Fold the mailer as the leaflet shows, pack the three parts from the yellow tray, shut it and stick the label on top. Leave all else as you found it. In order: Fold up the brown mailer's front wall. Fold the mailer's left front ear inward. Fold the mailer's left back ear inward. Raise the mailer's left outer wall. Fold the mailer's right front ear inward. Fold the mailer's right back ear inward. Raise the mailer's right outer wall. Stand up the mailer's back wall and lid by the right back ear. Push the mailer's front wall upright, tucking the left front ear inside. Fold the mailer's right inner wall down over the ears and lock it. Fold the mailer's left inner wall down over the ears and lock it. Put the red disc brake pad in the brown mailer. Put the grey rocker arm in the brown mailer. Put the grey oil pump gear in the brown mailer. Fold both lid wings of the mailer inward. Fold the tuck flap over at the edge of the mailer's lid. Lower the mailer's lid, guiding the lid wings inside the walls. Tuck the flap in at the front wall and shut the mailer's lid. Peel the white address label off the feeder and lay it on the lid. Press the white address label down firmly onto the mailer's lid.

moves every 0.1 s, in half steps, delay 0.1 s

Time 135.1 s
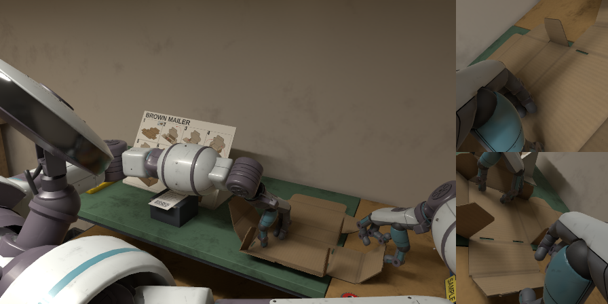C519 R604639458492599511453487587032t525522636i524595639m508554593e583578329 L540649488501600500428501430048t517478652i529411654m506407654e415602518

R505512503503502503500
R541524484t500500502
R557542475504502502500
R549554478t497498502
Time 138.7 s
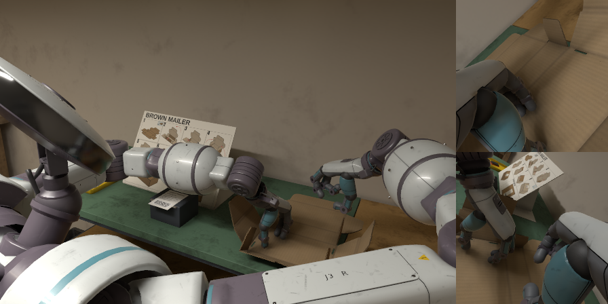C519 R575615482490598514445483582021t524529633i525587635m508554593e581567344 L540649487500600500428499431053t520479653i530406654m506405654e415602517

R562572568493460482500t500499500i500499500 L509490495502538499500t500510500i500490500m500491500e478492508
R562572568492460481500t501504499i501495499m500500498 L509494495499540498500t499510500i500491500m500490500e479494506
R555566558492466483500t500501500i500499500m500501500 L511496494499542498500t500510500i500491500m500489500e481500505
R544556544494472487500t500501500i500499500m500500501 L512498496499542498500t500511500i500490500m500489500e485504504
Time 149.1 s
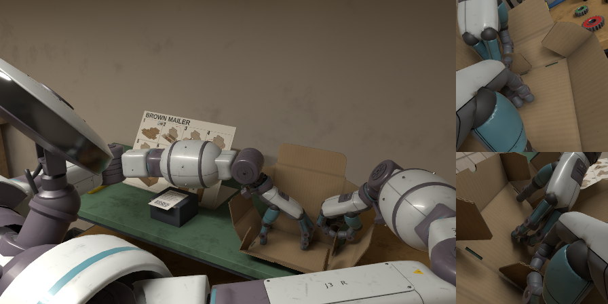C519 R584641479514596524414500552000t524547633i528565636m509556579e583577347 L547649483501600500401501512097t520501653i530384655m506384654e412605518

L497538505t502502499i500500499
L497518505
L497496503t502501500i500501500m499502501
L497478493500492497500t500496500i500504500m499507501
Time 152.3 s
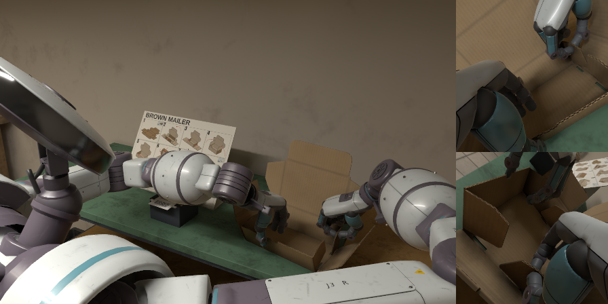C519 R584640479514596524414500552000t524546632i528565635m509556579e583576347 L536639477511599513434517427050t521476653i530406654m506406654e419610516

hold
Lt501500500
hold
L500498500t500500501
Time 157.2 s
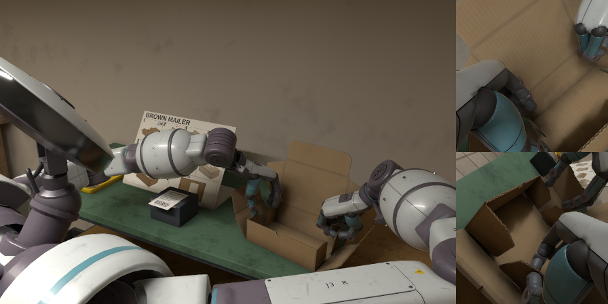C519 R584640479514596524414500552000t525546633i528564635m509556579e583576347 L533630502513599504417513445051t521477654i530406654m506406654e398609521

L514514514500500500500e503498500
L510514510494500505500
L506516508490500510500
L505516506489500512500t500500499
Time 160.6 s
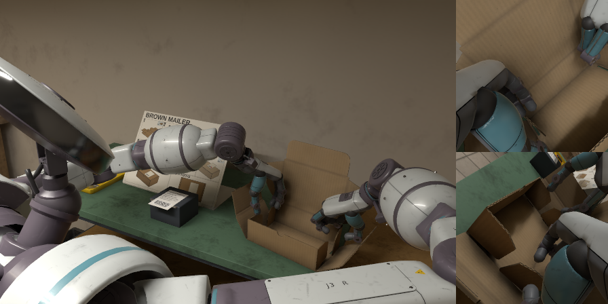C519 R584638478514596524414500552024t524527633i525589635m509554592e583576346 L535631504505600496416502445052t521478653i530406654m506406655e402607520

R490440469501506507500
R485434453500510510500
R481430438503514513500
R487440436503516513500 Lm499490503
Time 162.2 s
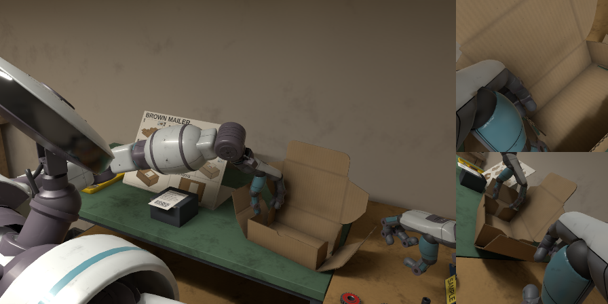C519 R607626439484592535461462584024t524527633i525589635m509554592e577584302 L535631504505600496416502445051t521478653i530406654m506406655e402607520

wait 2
Lt500501500
R503504503
R502506506
hold
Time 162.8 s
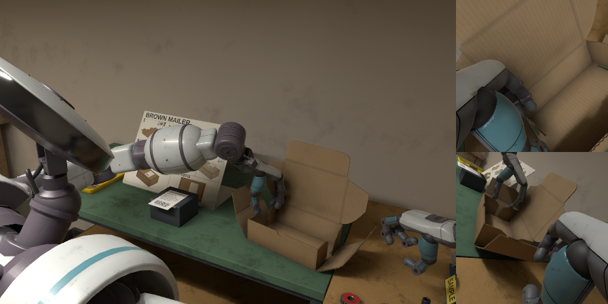C519 R607626439484593534461462584024t524527633i525589635m509554592e577584302 L535631504505600496416502445051t521478653i530406654m506406655e403607520

hold
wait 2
Rt501498504i499504506m500500505 Lm498491502
Rt501487515i500517517m499504525
Rt502472519i502531518m497529550 Lt500501500
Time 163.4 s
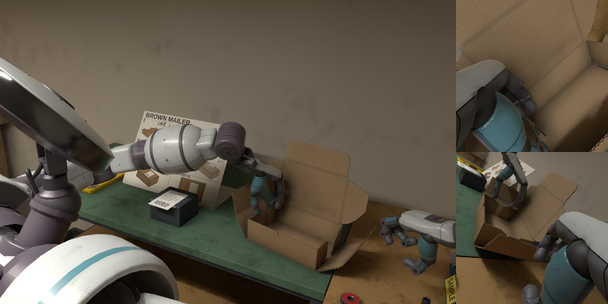C519 R607626440484593534461462584025t524527634i525590637m509554594e577584302 L535631504505600496416502445051t521478653i530406654m506406655e403607520

Rt501467513i504529510m497566552
Rt497475504i505520501m499562532 Lm500491503
Rt496488499m500542509
Rt497495498m500519500 Lt500502500m500490503
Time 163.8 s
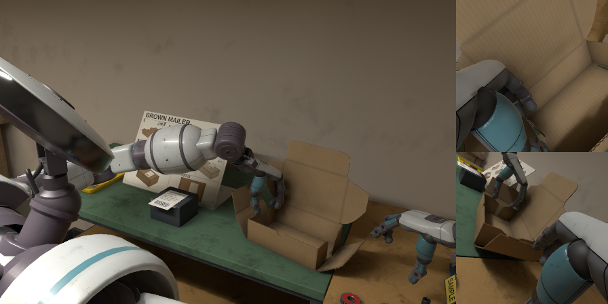C519 R607627440484593534461462584107t525492653i528627654m505611654e577584302 L535631504505600496417502445051t521478653i530406654m505406654e403607520

hold
hold
hold
Rt500499500
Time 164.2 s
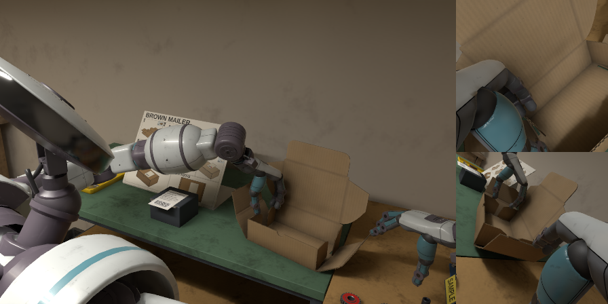C519 R607626440484593534461462584119t522487651i530630654m505630654e577584302 L535631504505600496417502445052t521478653i530406654m506406654e403607520

Lt500501501
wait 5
Lm499491503
hold
hold
Lt500502500
hold
hold
Lt500502499
hold
hold
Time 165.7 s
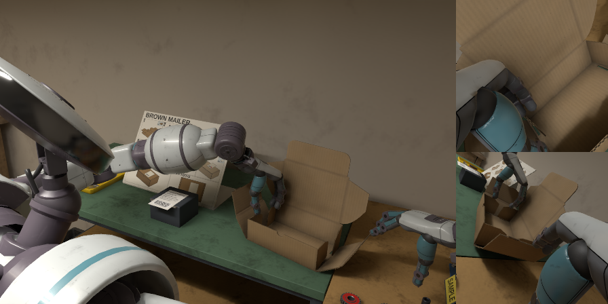C519 R607626440484593534461462584119t522486651i530630654m505630654e577584302 L535631504505600496416502445052t521478653i530406654m506406655e403607520

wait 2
Lt500500501
hold
Lt500499501
Lm499491502
hold
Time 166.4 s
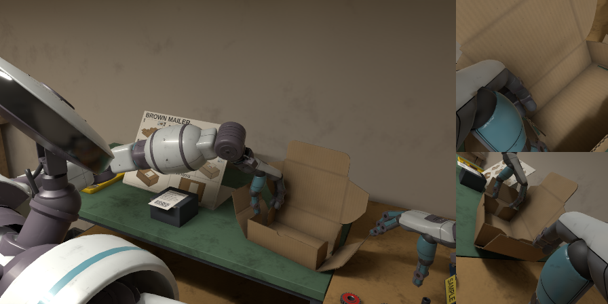C519 R607626440484593534461462584119t522486651i530630654m505630654e577584302 L535631504505600496417502445052t521478653i530406654m506406655e403607520

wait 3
Lt500501500
hold
Lm500491503
hold
hold
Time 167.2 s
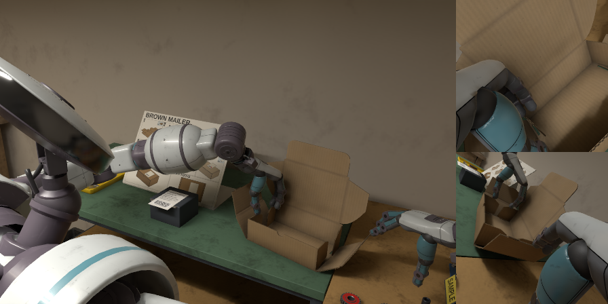C519 R607626440484593534461462584119t522486651i530630654m505630654e577584302 L535631504505600496416502445052t521478653i530406654m506406654e403607520

R504508502t500509502i500498501m500498500 Lt500501500
R507516499t500512502i500495501m500494500 Lm499492503
R507520499t500513501i500492501m500491500 Lt500502500
R504520499t500512500i500492500m500490500
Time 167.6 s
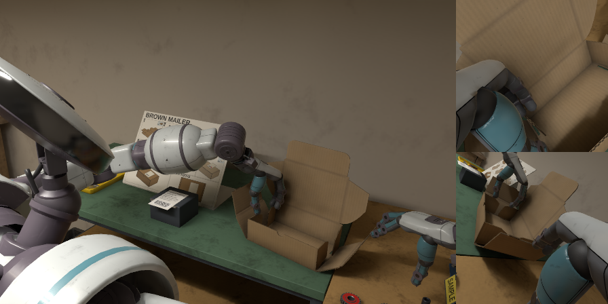C519 R607628439484593534461462584113t522493653i529626655m506627654e578585302 L535631504505600496416502445052t521478653i530406654m506406654e403607520

R498518504t500511500i500496498m500489500
R495518509t500505500m500489500
R492516512t500504500i501496499m500495500 Lm499491502
R492518512i500495500m500495500
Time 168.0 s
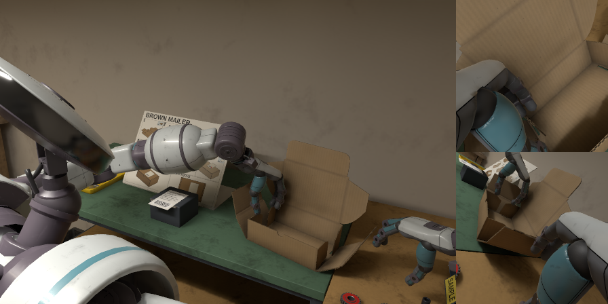C519 R607631440484593534461462584087t522507653i529616655m506613654e578585302 L535631504505600496417502445052t521478653i530406654m506406655e403607520

R492516512i500495500m500496500
R492516512i500495500
R492514512t500501500i500499500m500499500
R493514511t500508500i500496500m500498500
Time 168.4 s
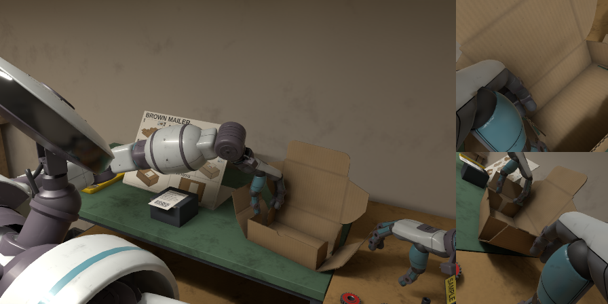C519 R605634442484593534461462584080t522509653i530610655m506608654e578586303 L535631504505600496417502445052t521478653i530406654m506406654e403607520

R495510507t499500500i500499500m500500501
Ri500498500m500499500
Rt500496500 Lt501501500
R503502503
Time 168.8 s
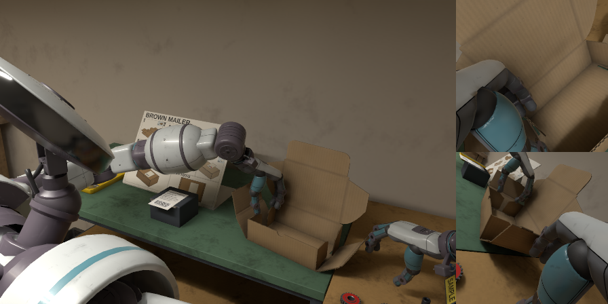C519 R603636443484593534461462584076t521511653i530607655m506607655e578586303 L535631504505600496416502445052t521478653i530406654m506406654e403607520

R498498507t500502500i500498500m500498500
R477476526t500503500m500499500
R452456549t500512500i500493500m500496500
R438450563t500501500i500499500m500499500 Lm499492503
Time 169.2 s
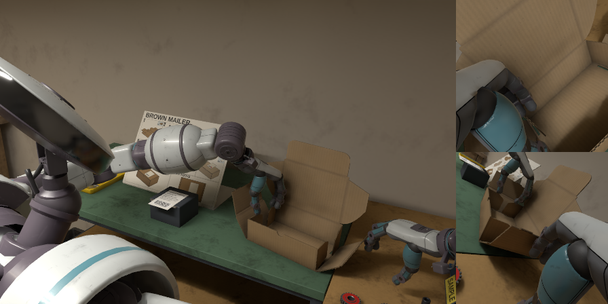C519 R601634444484593534461462584074t521511653i530605655m506605654e578585304 L536631504505600496416502445052t522478653i530406654m506406654e403607520

R433458564t500508500i500494500m500496500e509484534
R435474566498496501500t500498500i501500500m500498500e510486541
R436488567500492500500t500499500i500499500e512488550 Lt500501500
R438504566500488500500t500499500i500499500
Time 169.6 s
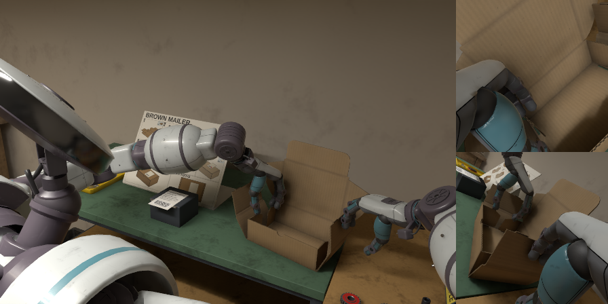C519 R587624457484593533460463584062t521518653i530599655m506602654e580581311 L535631504505600496417502445052t522478653i530406654m506406654e403607520

R444518561501484502500t500505500i500497500m500499500 Lt499501501
R461526547500484500500t501511499i500493499m500497499
R478532530496484498500t500499500i500502500m500498500
R489534522492486496500 Lt500501500
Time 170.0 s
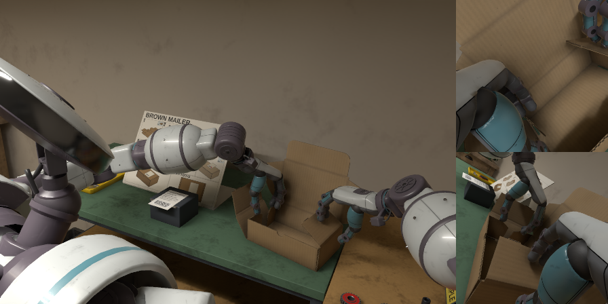C519 R575626469481593532452463579056t522521653i530595654m506601654e582580323 L535631504505600496417502445051t521478653i530406654m506406655e403607520

R492536519489486493500i500507501
R495534517487486490500t500498500
R497530515486488489500t500502500i500499500m500499500
R499526514486490489500t500504500
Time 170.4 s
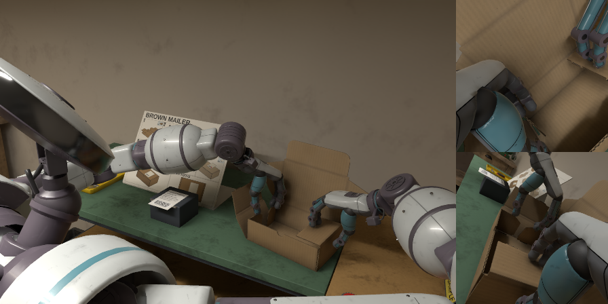C519 R573633472482596523442471576063t521517653i530601655m506599654e583579332 L535631504505600496417502445052t521478653i530406654m506406655e403607520

R500524510484490487500t501512499i500493499m500497500
R503522507484490487500t501511499i500493500m500496500
R503520507484490487500t500503500i500498500m500499500 Lm500491502
R504520505486492489500t500502500i500498500m500496500
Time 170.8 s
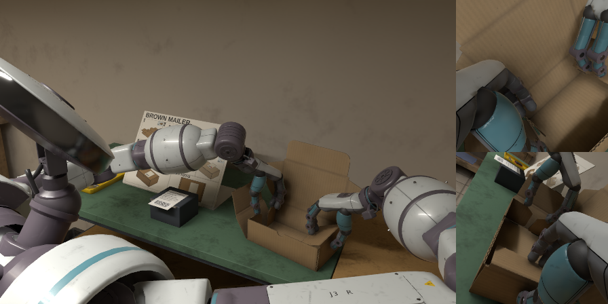C519 R573637473490599512434484574049t522526653i530594654m506597654e583575340 L535631504505600496417502445051t521478653i530406654m506406655e403607520

R504518505487492490500i500498500 Lt501502500
R507518502491492492500
R507516502492492493500
R508516501493494495500 Lm499491503
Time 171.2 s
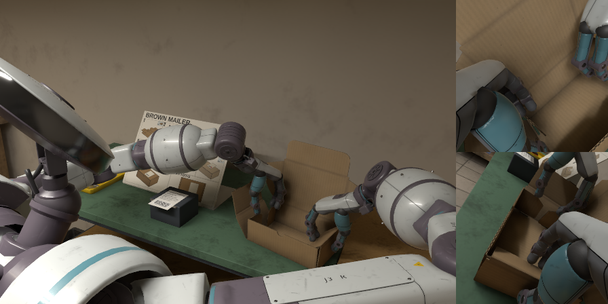C519 R574641474497600503429495570045t522527653i529592654m506594654e583573347 L535631504505600496417502445052t521478653i530406654m506406654e403607520

R508514501496496495500
R507514499497496497500t500503500i500497500m500497500
R507512499
Rt500503500m500497500
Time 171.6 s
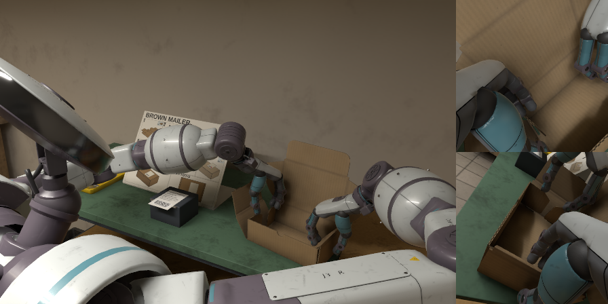C519 R575643473500600500426499567043t522528653i530591654m506593654e582572349 L535631504505600496416502445052t521478653i530406654m506406654e403607520

Rt500503500i500497500m500497500
Rt499503500i500496500m500497500 L503504503500500500500
Rt499503499
Rt500503499i500496499m500497499 Lm499495501
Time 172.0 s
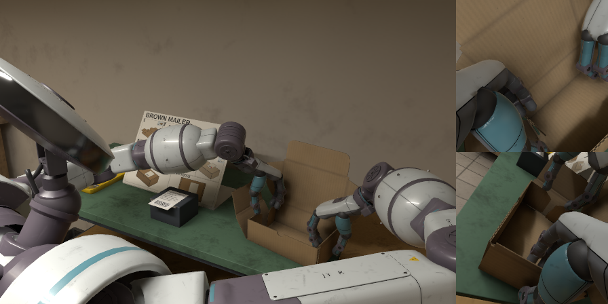C519 R576644473500600500426500567037t522532653i530588655m506590654e582573349 L535631504505600496416502445054t522479653i530406654m506403656e403606520

Rt500503499m500497499 L500506500t500499500m499498500
Rt500503500i500497500m500497500 Lm499499500
Ri500496499 Lm500501500
Rt500505499i500495499 Lm500502500
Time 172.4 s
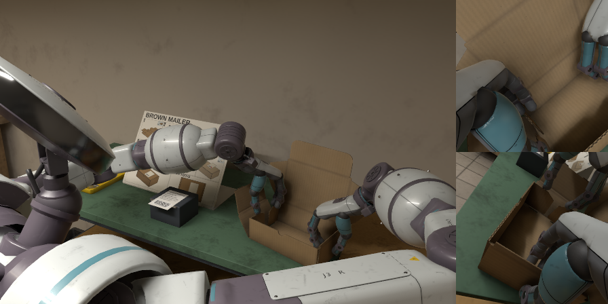C519 R576644473500600500426500567033t522534652i530587654m506587654e582573349 L536631504505600496417502445055t522479653i530406654m505400656e403607520

Rt500507499i500494499m500497500 Lm501503500
Rm500497499 Lm501503499
Rt501508498i500494499m500496499 Lt499500500m501503499
R499502498t501510498i500493499m500496499 Lm500503499
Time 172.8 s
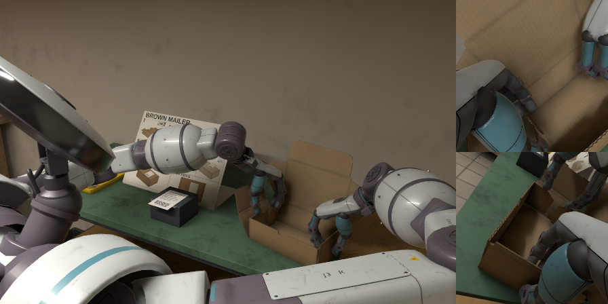C519 R576644473500600500426500567030t522535653i530585654m506585654e582573349 L536631504505600496417502445053t522478653i530406654m506403656e403607520

R500504497
R502506496t501511497i500493498m500496499
R503508495t501512497i500491498m500496499
R505508496t501512497m500495499
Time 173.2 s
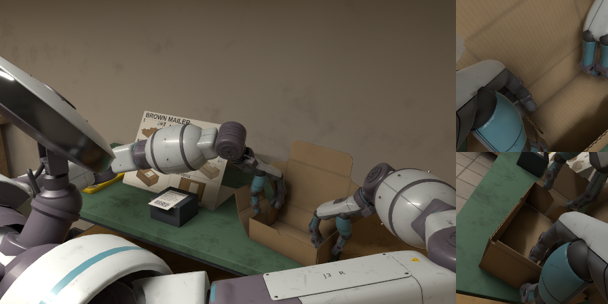C519 R576644472500600500426500567026t522537652i530583654m506584654e582573348 L536631504505600495416502445052t521478653i530406654m506406655e403607520

R505508496i500490498
R503508497t501512497i500489497m500494498
Rt501512497i500489497
Rt502513497i500488497m501494498
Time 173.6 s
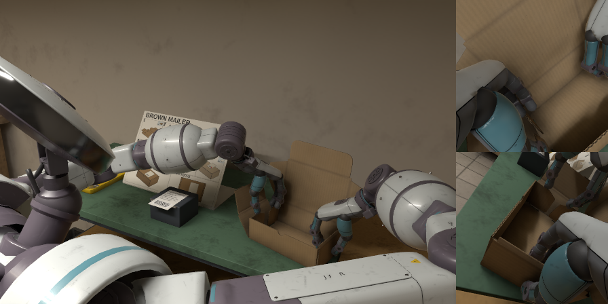C519 R577645472500600500426500567022t522540651i530582654m506582654e582573348 L535631504505600495417502445052t521478653i530406654m506406655e403607520

R502506499
Rt502514496i500487497m500493498
Rt502515496i499486496m500493498
Rt502516495m500492498
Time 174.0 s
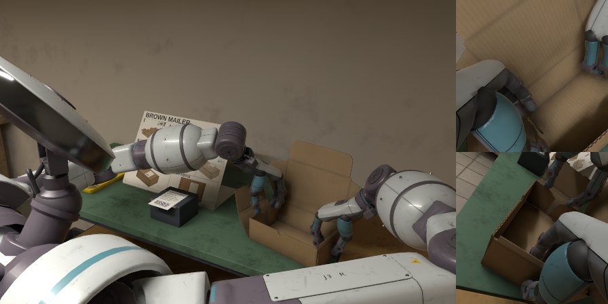C519 R577645472500600500426500567019t522541651i530581654m506581654e583573348 L536631504505600495416501445052t521478653i530406654m506406655e403607520

Rt502517495i500486496 Lt501500500
Rt502518494i500485495m500492497
Rt502519494i500485495
Rt503520494m501492497 Lt500501500
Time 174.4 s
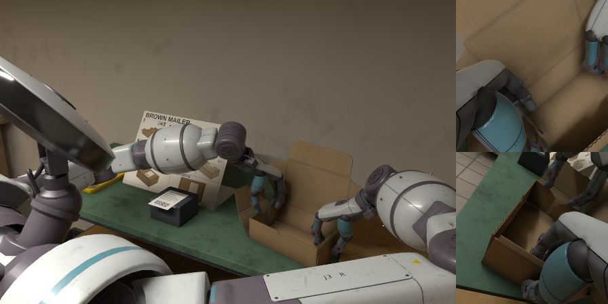C519 R577645472500600500426500567016t522542651i530578654m506579654e583573348 L536631504505600495416501445052t521478653i530406654m506406655e403607520

R502504499501500502500
R503504497t503521493i500484495
R503504497503500503500t503522492i499483494m500491496
R503504497i499482494m500490496
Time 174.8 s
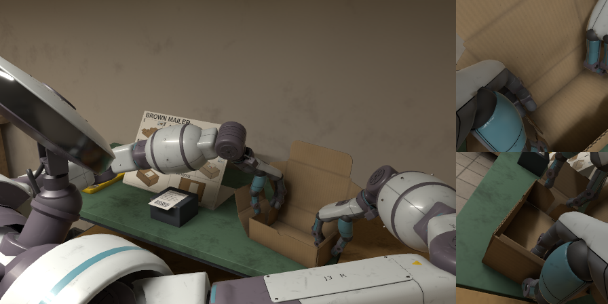C519 R577645471500600501426499567013t522545651i530578654m506578654e583573347 L536631504505600495416501445052t521478653i530406654m506406655e403607520

R505504496t503522492i499481493m500490496
R506502498501500502500
R506502498503500503500t503522492i500480493m500489496 Lt500501501
R506502498
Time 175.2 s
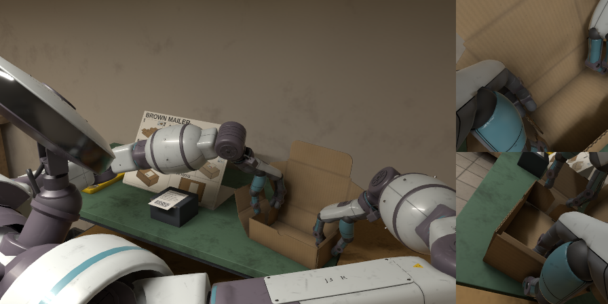C519 R578645471498600502426498567010t522547651i529577654m506577653e583574347 L535631504505600495417502445052t521478653i530406654m506406655e403607520

Ri500479492m501488495
Lt500501500
hold
R502502499
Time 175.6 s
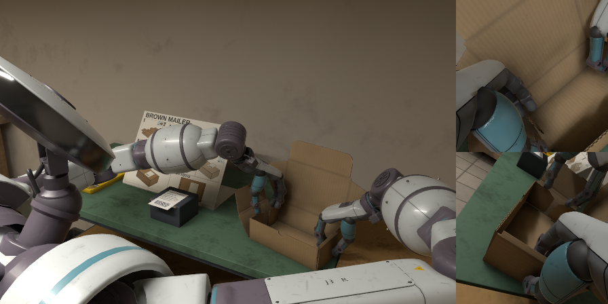C519 R578645471497600502426496567008t522548650i530577654m507577654e583575346 L536631504505600495416501445052t521478654i530406654m506406655e403606520

hold
Lt500504500i500497500m500498500
Lt500505500m500497500
Lt500505500
Lt500505500
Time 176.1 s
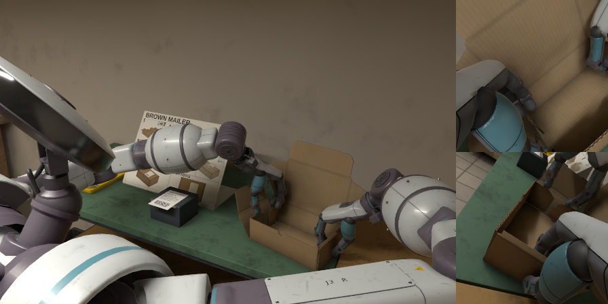C519 R579645470497600502426496567007t522549650i530576654m507577654e583575346 L536631504505600495416501445055t521479653i530404654m506404655e403607520

L502496499
L500476497
L501460489502500499500t501500500
L505462468505504496500t500498500
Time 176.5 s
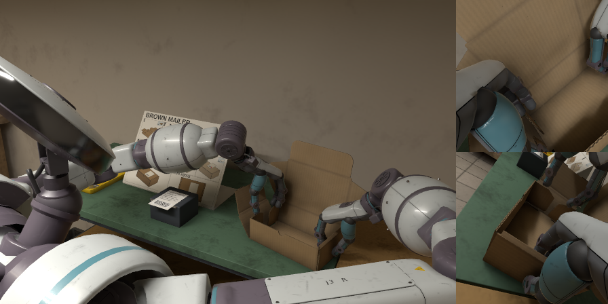C519 R579645470497600502426497567007t522549650i530576654m507577654e583575346 L536630504505600495416502445060t521484653i530403654m506403655e403606520

L509472441509506495500
L511476414514510492500e525484496
L517480394518512491500e539484491
Rt503519492m500488494 L528488385520512489500e556490486
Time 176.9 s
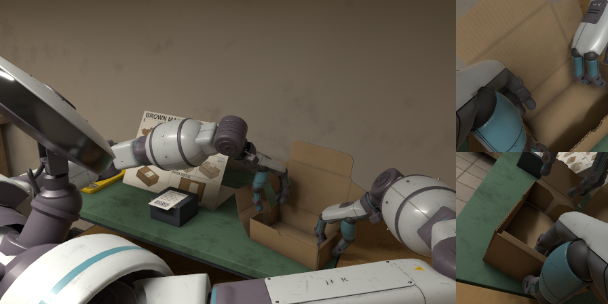C519 R579645470497600502426497567007t522549650i530576654m507576654e583575346 L537622493509600501414508449059t521482653i530403654m506403655e407603520

L545502387520512489500e570496479
L561518397518514491500e578504473
Rt504520493i499480492m500488495 L566530410515514490500e576512470
L559530429514510492500e567514472
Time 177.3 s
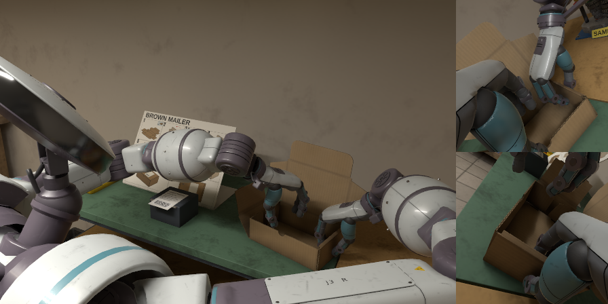C519 R579645470497600502426497567006t522549650i530575654m506575653e583575346 L546622470517597514411522459059t521482653i530403654m506403655e421601516

L544526449511508491500e548514477
L526528471506504495500
L510526487503502497500
L503516495
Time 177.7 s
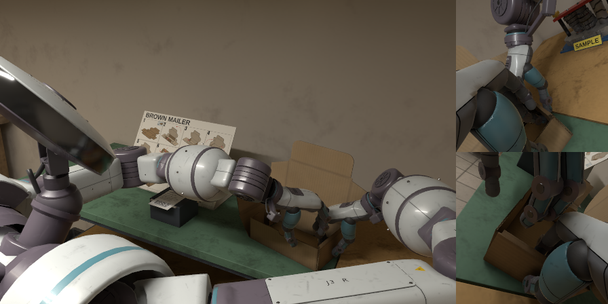C519 R579645470497600502426496567005t522549651i530575654m506574653e583575346 L556628459523595521410529466059t521482653i530403654m506403655e432604511

hold
hold
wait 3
L498500501
hold
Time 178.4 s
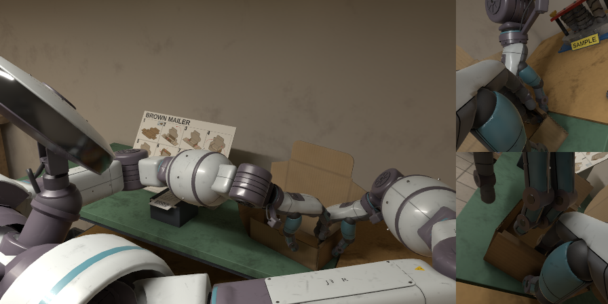C519 R579645470497600502426497567005t522549651i530574654m506574653e583575346 L557630458524595521410530467059t521482653i530403654m506403655e432606510

hold
hold
L500504500
L501514502500502500500
L503524503500504500500
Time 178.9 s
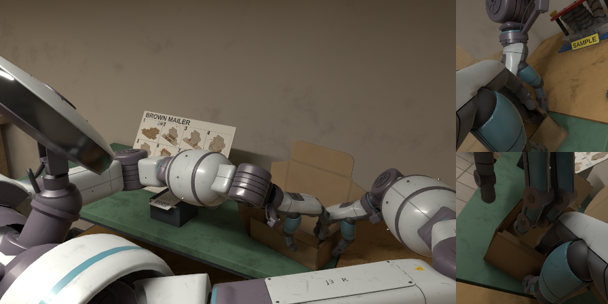C519 R579645470497600502426497567005t522549651i530574654m506574653e583575346 L557630458524595521410530467059t521482653i530403654m506403655e432606510

L501522502
L500518500
L500522500
L498526501
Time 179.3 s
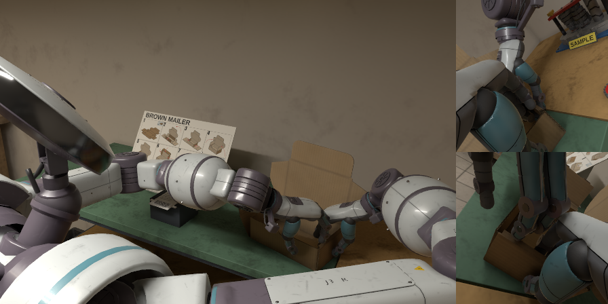C519 R579645470497600502426497567004t522549651i530574653m506574653e583575346 L557633458525594521410531469059t521482653i529402654m506403655e431608511

L498530504i501502501
L498534504
L501538504
Rt504521492i500481493m500489495 L502542506i502506501
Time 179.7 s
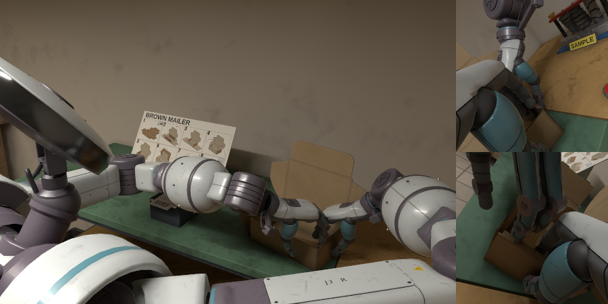C519 R579645470498600502426497567003t522549651i530573653m506573653e583575346 L556634458528594522411534469061t521482653i529399654m506403655e429610511

L503544507
L503546507i502508501
Li502510500
Rt504523491 Li501512500
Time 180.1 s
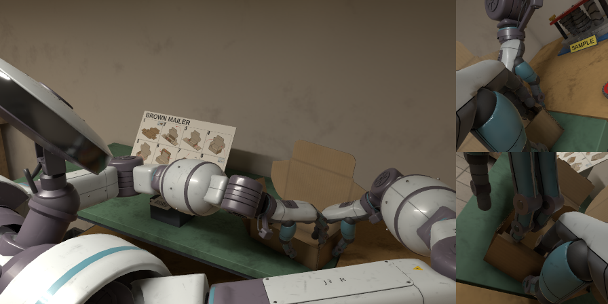C519 R578645470498600503426497567003t522548651i531571654m505571653e583575346 L555634458530593522412536470062t521482653i530397655m506403655e428612511

Li501513500
Li501514500
L506546508i501515499
L506550508i501516499
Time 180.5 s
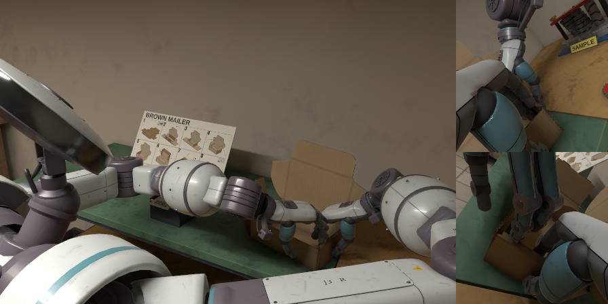C519 R578645470498600503426497567003t522548651i531571654m505571653e583575346 L556634458531592522412537470061t521482653i530397655m506403655e428612511

L505554506i501517499
L505556506i501517499
L505556506i501519499
L505558506i501520499
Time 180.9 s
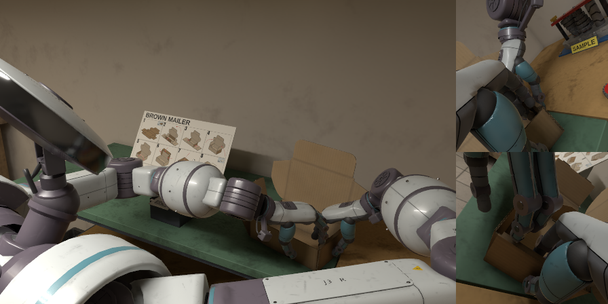C519 R578645470498600503426497567003t521548651i531572654m505572653e583575346 L556635458532592523413538469061t521482653i530397654m506403655e428613511

Li501521499
Li501522499
Li502523499
Li502524498
